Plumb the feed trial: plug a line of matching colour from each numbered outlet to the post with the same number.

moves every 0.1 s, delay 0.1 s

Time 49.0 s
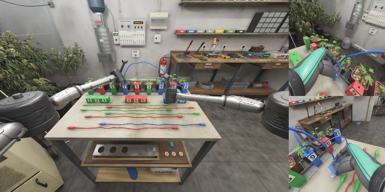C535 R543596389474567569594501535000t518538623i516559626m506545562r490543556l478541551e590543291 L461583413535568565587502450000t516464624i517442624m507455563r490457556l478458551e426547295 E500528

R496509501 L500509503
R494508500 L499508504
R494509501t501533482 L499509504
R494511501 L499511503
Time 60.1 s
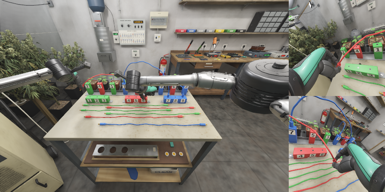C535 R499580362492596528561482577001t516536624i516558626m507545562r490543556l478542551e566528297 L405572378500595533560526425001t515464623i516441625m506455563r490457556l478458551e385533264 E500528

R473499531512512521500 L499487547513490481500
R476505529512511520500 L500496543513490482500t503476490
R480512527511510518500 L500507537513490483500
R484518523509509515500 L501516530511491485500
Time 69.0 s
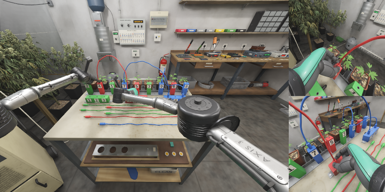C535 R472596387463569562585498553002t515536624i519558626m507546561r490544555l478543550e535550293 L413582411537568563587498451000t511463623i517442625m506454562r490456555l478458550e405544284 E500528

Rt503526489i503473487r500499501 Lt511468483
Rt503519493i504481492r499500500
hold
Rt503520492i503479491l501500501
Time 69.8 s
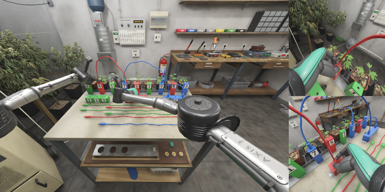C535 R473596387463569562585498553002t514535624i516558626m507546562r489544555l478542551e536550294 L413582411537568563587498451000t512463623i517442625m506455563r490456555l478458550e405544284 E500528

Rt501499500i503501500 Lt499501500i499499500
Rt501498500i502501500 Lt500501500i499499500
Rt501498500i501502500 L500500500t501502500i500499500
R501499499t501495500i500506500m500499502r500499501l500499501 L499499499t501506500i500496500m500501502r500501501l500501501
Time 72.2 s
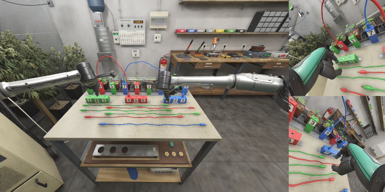C535 R539584363527596512533479592012t515527624i515566625m506543574r490540566l479540560e589526289 L431579368480597514542521412012t515472624i515434625m507457574r490460566l479461559e394532274 E500528

R552511498488489480500 L516515496489512521500
R551513496489489480500 L516517495489511521500
R546515496490490482500 L515518494489510520500
R541517495492492485500 L515519492490510518500
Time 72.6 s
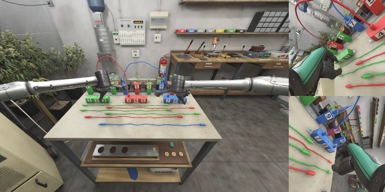C535 R561589363552585503513488599012t515527624i515566625m506543574r490540566l479540560e597525285 L436586366454589504520515403012t515472624i515434625m507457574r490460566l479461559e402531281 E500528

R535519494494494489500 L515522489491509515500
R529519494495495491500 L515525486493507513500
R524517495495496492500 L514524486494506511500e515504509
R519514496496497493500 L511519488495505509500
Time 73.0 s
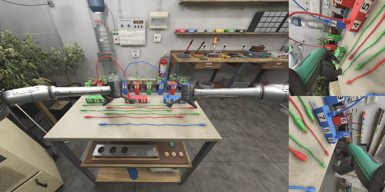C535 R576596361566575501502497600012t515527624i515566625m506543574r490540566l479540560e602527281 L442594362435576500506505400012t515472624i515434625m507457574r490460566l479461559e409533286 E500528

R511507497498498496500 L506510493497503505500
R504502498
hold
hold
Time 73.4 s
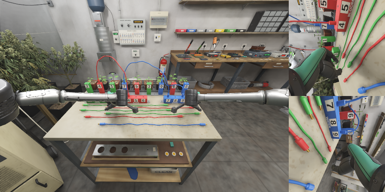C535 R582599359571571501498500600012t515527624i515566625m506543574r490540566l479540560e603528280 L445599358429570500501500400012t515472624i515434625m507457574r490460566l479461559e412534288 E500528

hold
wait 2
L501500500
hold
hold
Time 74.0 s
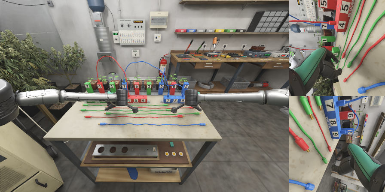C535 R582599359571571501498500600012t515527624i515566625m506543574r490540566l479540560e603528280 L445599359429571500501500400012t515472624i515434625m507457574r490460566l479461559e413534288 E500528

hold
R499510498 L501510499
R498520496 L501521498
R498524496 L501525498
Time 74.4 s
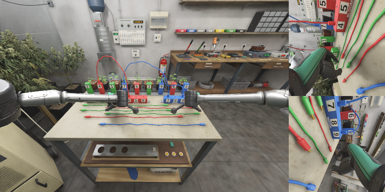C535 R582602359571571501498500600012t515527624i515566625m506543574r490540566l479540560e603528280 L445602358429571500501500400012t515472624i515434625m507457574r490460566l479461559e413534289 E500528

R499520498 L500521500500499500500
R500515499 L501516500
R500511499 L500512499
R500506499 L500506499
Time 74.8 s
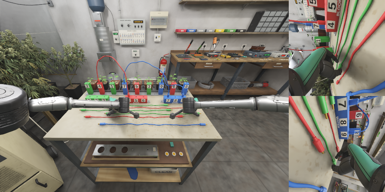C535 R581609358571571501498500600012t515527624i515566625m506543574r490540566l479540560e602532282 L445610358429571499502500400012t515472624i515434625m507457574r490460566l479461559e415539289 E500528

hold
Rt501500500
Rt501501500
Rt501508498i501493498m500500499r500500499l500500499 Lt501499500i500502500
R500501500t502517495i502484495m500500497r500500497l500500497 L499501499t501496500i500504500
Rt503525491i504475491 L499501497
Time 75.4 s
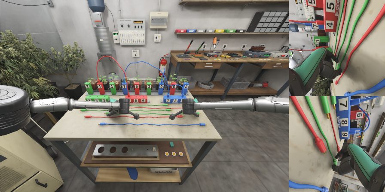C535 R581610359571571501498500600012t514528624i515566625m506543574r490540566l479540560e601532283 L446611358429571499502500400011t514472624i515434625m507457574r490460566l479461559e415540290 E500528

R499500500t503521492i504479492m500500497r500500497 Li501505500
Ri504479491m500500497r500500497l501501498 Lt501496500i501506500
Rt503520492m500500497l501501498 Li501507500
Rt503521491i503478491m500500497r500500497l501501498 Lt500497500i501508499
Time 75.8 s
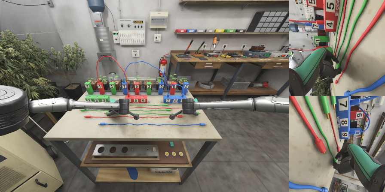C535 R581610359571571501499500600000t515537622i517560624m506543570r490540562l479540556e601532283 L445611357429571499502501400006t515468624i515436626m507457574r490460566l479461559e415540290 E500528

Rm500500497r500500497l500500498 Lt500497500i501509499
Rm500500497l500500498 Lt500497500i501509499
Rm500500497r500501498l500500498 Lt501492498i502513496m500500499r500500499l500499499
L499501499t502481493i504522491m500500497r500500497l501499498
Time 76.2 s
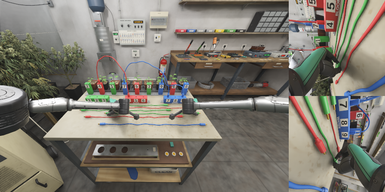C535 R581610359571571501498500600000t515537622i516559624m507543566r491540559l479541553e601532283 L445611358429571499502501400002t515466624i515440627m507457574r490460566l479461559e415540290 E500528

R500497500m500501498r499501498l500501498 L500497499t504473488i506529485l501500497
R499492500 L500492499m500500497r500500497l501500497e500493500
R499485500t503518493i503481492r499501499 L501485500t503475490i505526488m500500497r500500497
R498479499t502510497i501489496m500501499 L502480500t502483494i503518493m500500497r500500497l501500498
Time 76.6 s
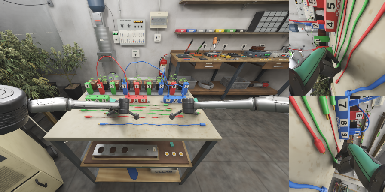C535 R581609358571571501498500600000t515537622i516559624m507544564r490541557l479541552e602532282 L446610357429571499502500400000t515465624i516443626m507457571r490460563l479461557e414539289 E500528

R497475499t502507498i501492497r500502499 L503475499t501487496i502514495m500500497r500500497l500500498
R497473500i501492498 L503473499m500500497r500500497l500500498
R499481500 L502481500m500500497l500500498
Rt501510498i501491498 Lt502486495m500500497r500499497l500499498
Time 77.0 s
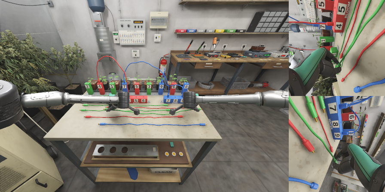C535 R580600358571571501498500600002t515535623i516560624m507545563r490543556l478542551e603528281 L446600357429571499501500400001t515465624i516442626m507457567r490460559l479461554e413535289 E500528

hold
Lm500499498l500499499
Rt501511496i502489496 Lr499499499l500499499
hold
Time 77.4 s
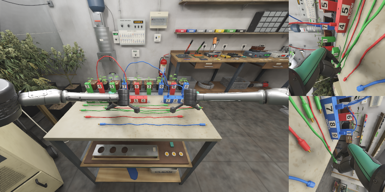C535 R580598358571571501498500600002t516536624i516560625m507545563r490543556l478542551e603527280 L447599357429571499502500400001t515465624i516442626m507456564r490459557l479460552e413534289 E500528

hold
Lm500499499r500498499l500499500 B500505502
B501515505
R498499500 B501528509
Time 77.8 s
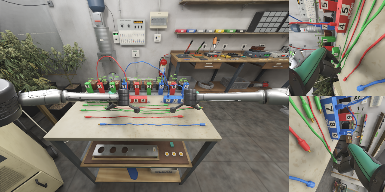C535 R580598358571571501498500600001t516536623i516560625m507545563r490543556l478542551e603527280 L447599357429571499502500400002t515465624i516442626m507455564r490458556l478459551e413534289 E500528

B501540514
B501551518
B502558520
B502563521
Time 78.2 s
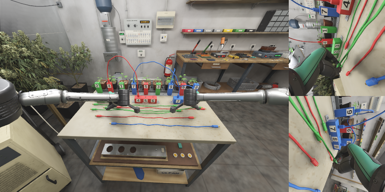C535 R579598358570571501498500600001t516536623i516560625m507545563r490543556l478542551e603527280 L446599357429570499502500400002t515465624i516442626m507454563r490457556l478458551e413534289 E500528

B501564522
B501562521
B501558520
B501551518
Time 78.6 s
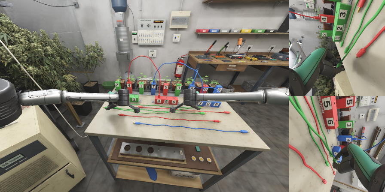C535 R580598358571571501498500600001t516536623i516560625m507545563r490543556l478542551e604527280 L447599357429571499502500400002t515465624i516442626m507454563r490457556l478458551e414534288 E500528

B501542515
B501530510
B501518506
hold
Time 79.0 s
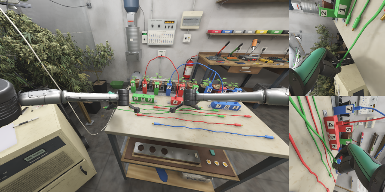C535 R580597358571570501498500600001t516536623i516560625m507545563r490543556l478542551e604527280 L447599357430571499502500400002t515465624i516442626m507454563r490457556l478458551e415534289 E500528

Rt500511497i502488497
hold
hold
hold
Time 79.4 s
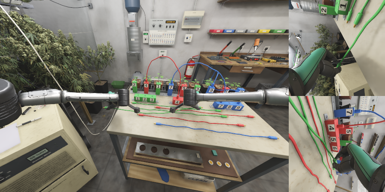C535 R580598358571571501499500600002t515536624i516560625m507545563r490543556l478542551e602527280 L447599357429571499502500400002t515465624i516442626m507454563r490457556l478458551e413534289 E500528

hold
hold
hold
hold
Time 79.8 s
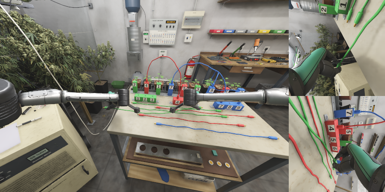C535 R580598358571571501498500600002t515536624i516559625m507545563r490543556l478542551e603527280 L447599357429571499502500400002t515465624i516442626m507454563r490457556l478458551e414534289 E500528

hold
R493491501503503504500 L501491501503497495500
R487482503507506509500 L502483502506495491500
R482475505509508513500 L503476502508492487500
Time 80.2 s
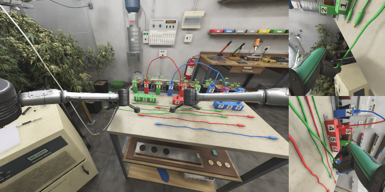C535 R579597358570572501500499600002t515536624i516559625m507545563r490543556l478542551e603527280 L447598357431572499503501400002t515465624i516442626m507454563r490457556l478458551e413534288 E500528

R480474506510510515500 L504473503509491485500
R478472510512511517500 L505471507510490483500
R477472513513512518500 L506472510511490482500
R478475517513512518500 L505476512511489481500e494495496
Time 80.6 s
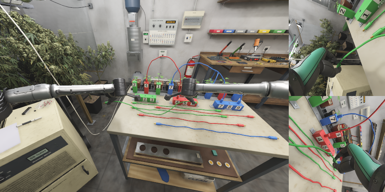C535 R570587361554584504514486598002t514536624i516559625m507545563r490543556l478542551e603525280 L449588359447585501516512402002t515465624i516442626m507454563r490457556l478458551e409532286 E500528

R479479520513512518500t503511496 L505481512511489481500
R480482524513512519500 L505484514511489480500
R481483526514512519500 L505486515512489480500
R481484527514512519500 L505486517512489481500t503485495
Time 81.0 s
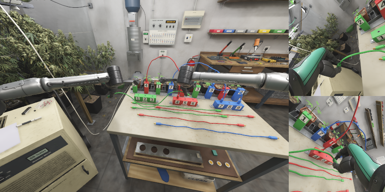C535 R561578369531594513536476590002t515536624i516559625m507545563r490543556l478542551e599525283 L452580365470595509536520409002t515465624i516442626m507454563r490457556l478458551e407531285 E500528

R480485527514512519500t502512496i502487495 L506486517512489481500
R480485527514512519500t502515495i502484494 L507486517512489481500
R480485526514512518500t502518493i502482492 L507487517512489480500e500502500
R480486526513512518500t503521492i503480491 L507488517512489480500
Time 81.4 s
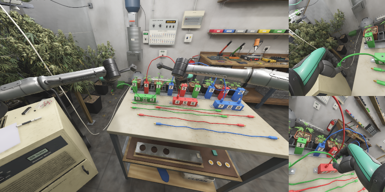C535 R551572381509596527558473577001t515536624i517559625m507545563r490543556l478542551e593526287 L455574372494597523556522420002t516465624i516442626m507454563r490457556l478458551e406534285 E500528

R480486526513512519500t503523491i504477490 L506488517512489481500
R481488526514512519500t504526489i505475488 L506491516511489481500
R482491525514512519500 L506494516512490481500
R483498525513512518500 L506499518512490481500
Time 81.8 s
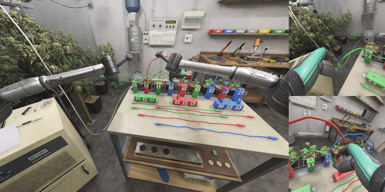C535 R544567391492590542574477563001t515536624i519559625m507545563r490543556l478542551e585528291 L458570379512592537571518432002t516465624i516442626m507454563r490457556l478458551e407536285 E500528

R485505526513511517500t504526488 L507504521511490482500t502484495
R488513524511510514500 L507511521509491484500t501485495i502514495
R491517521510508512500 L506516519508493486500e509511505
R494517517508507510500 L504516516507494489500t502484495i503515495
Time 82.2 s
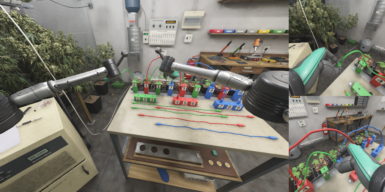C535 R536567402479578559588488547000t514537624i516559625m507545563r490543556l478542551e576533295 L461570388528580554583507445002t516465624i516442626m507454563r490457556l478458551e410541287 E500528

R496513513506505508500 L504513512506495492500
R497507507504503505500t503523491i504477490 L503507506t502486495i502514495
Rt503515495i503485495 L500503501501499498500i502515495
Rt502511497i501489496 L500499499
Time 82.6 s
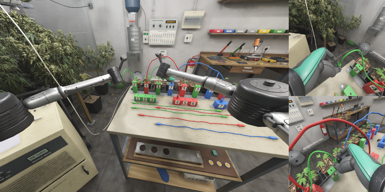C535 R533573409475568569593497538000t514537623i517559625m507545563r490543556l478542551e570538296 L463577394534570563588500453002t516464624i516441626m507454563r490457556l478458551e413544288 E500528

hold
hold
Rt503512496
hold
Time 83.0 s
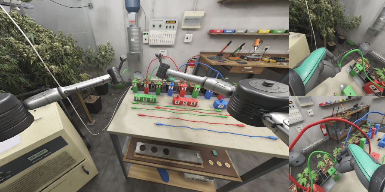C535 R533573410475568569593496537002t514536624i516559625m507545563r490543556l478542551e570538297 L463577394534570563588499453001t516464624i517441627m507454563r490457556l478458551e412545288 E500528

R496500501500500502500 L500499500
R489502502499500505500
R484505503499500507500
R484507504499500507500
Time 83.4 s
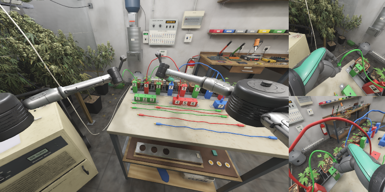C535 R532573410473567569593500537002t515536624i516559625m507545563r490543556l478542551e569539297 L463576394534570563588499453001t516464624i517441627m507454563r490457556l478458551e412545288 E500528

R490507504500500505500
R496507504
R501506503
hold
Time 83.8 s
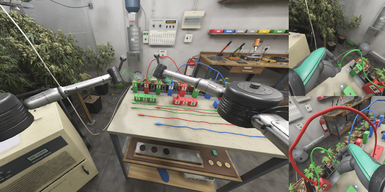C535 R527576412468565568593506537002t515536624i516559625m507545563r490543556l478542551e564541297 L463576394534570563588499453001t516464624i517441627m507454563r490457556l478458551e412545288 E500528

hold
hold
R501501501
R502502501
R502503501
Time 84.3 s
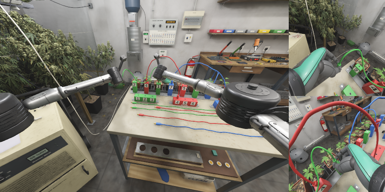C535 R527577412468565568593506537002t515536624i516559625m507545563r490543556l478542551e564541297 L463576394534570563588499453001t516464624i517441627m507454563r490457556l478458551e412545288 E500528

R501503501
R500504501t501512496
R500505500
R500505499
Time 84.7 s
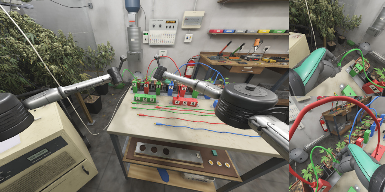C535 R528579413468565568593506537002t515536624i516559625m507545563r490543556l478542551e563542297 L463576394534570563588499453001t516464624i517441627m507454563r490457556l478458551e412545288 E500528

Rt500515495i502485495
Rt500518494i503483494
Rt501520492i504480492
Rt501522491i504477490
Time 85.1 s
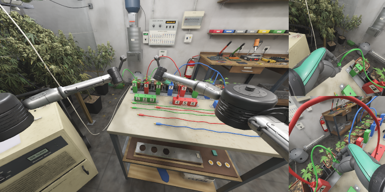C535 R528580413468565569593506538001t516536624i516559625m507545563r490543556l478542551e564542298 L463576394534570563588499453001t516464624i517441627m507454563r490457556l478458551e412545288 E500528

Rt501524489i504474488
Rt501525489i502473487
R501501501
Rt503525489
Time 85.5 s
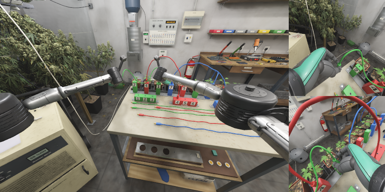C535 R528580413468565569592506538000t515537623i516560625m507545563r490543556l478542551e564542298 L463576394534570563588499453001t516464624i517441627m507454563r490457556l478458551e412545288 E500528

hold
hold
R499500500t504529486i506469484
R498499499t505534483i507466481
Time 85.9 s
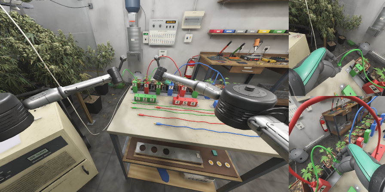C535 R528580413468565569592506538000t514537624i516559625m507545563r490543556l478542551e563542298 L463576394534570563588499453001t516464624i517441627m507454563r490457556l478458551e412545288 E500528

R498501500t505534482i508465480
R498504500t504528487i506471485
R498507499t503520492i504478491m500500499r500501499l500501499
R498510499t503519492i504479491
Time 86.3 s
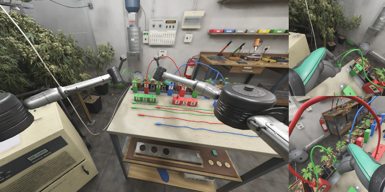C535 R527580413468565569593506537000t514538623i516559625m507545563r490543556l478542551e563542298 L463576394534570563588499453001t516464624i517441627m507454563r490457556l478458551e412545288 E500528

R498511500t503523490i505475489
R498512501t503526488i505472487l500499501
Rt503530486i505469484m500500501r500499501
Rt504533483i507466481
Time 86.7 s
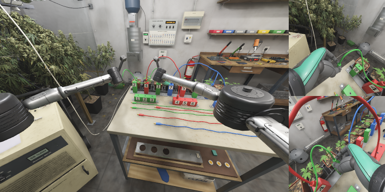C535 R527581413468565569593506537000t515537624i516559625m507545562r490544555l478542550e563543298 L463576395534570563588499453001t516464624i517441627m507454563r490457556l478458551e412545289 E500528

Rt504535482i507465480
hold
Lt503487496i502516494
hold
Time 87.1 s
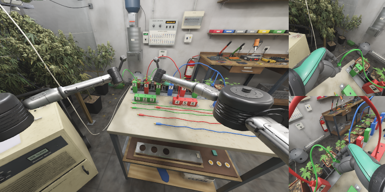C535 R527582413468565569593506537000t515537624i517559625m507545563r490543556l478542551e563543298 L463576394534570563588499453001t516464624i517441627m507454563r490457556l478458551e412545289 E500528

hold
R499503500
R500499500
R500498500
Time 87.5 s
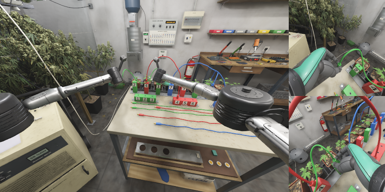C535 R527582413468565569593506537000t515537624i517559625m507545563r490543556l478542551e563543298 L463576394534570563588499453002t517465624i517442626m507454563r490457556l478458551e412545289 E500528

R500497500
Rt504528486i505471485
Rt503521492i503478491m500501499r499501499l500501499
Rt503517494i503481493
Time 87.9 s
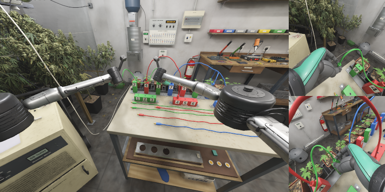C535 R527581412468566568593506537000t514537624i516559625m507545563r490543556l478542551e563543297 L463576394534570563588499453002t517465624i517442626m507454563r490457556l478458551e412545288 E500528

Rt504521491i500478490
Rt506525489i496476488m500499500l501500500
Rt508523490i501477489
Rt510524490i503476489
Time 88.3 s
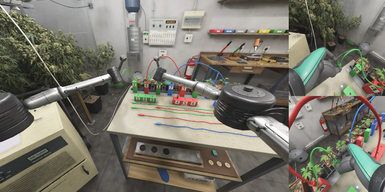C535 R527581413468565569593506537000t510537623i517558625m507546562r489544555l477543550e563543297 L463576394534570563588499453002t517465624i517442626m507454563r490457556l478458551e412545288 E500528

Rt508520492i503480491 Lt500486496i501515495
Rt503507498i501493498
Rt499500500i499501500l499500500
Rt498499500i498501500l499500500
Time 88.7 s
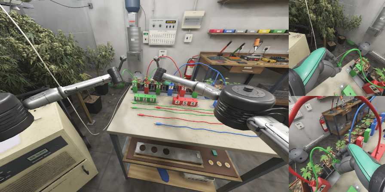C535 R527581413468565568592506537000t512537624i520558625m507545562r489544555l478542550e563543297 L463576394534570563588499453002t516465624i516441626m507454563r490457556l478458551e412545288 E500528

R499500500t499499500i499502500l501500500
Rt500498500i499502500l501500500
Rt501493500i499505500m500500502r500499502l501500501
Rt503493500i499505499m500499506r501497505l501498504
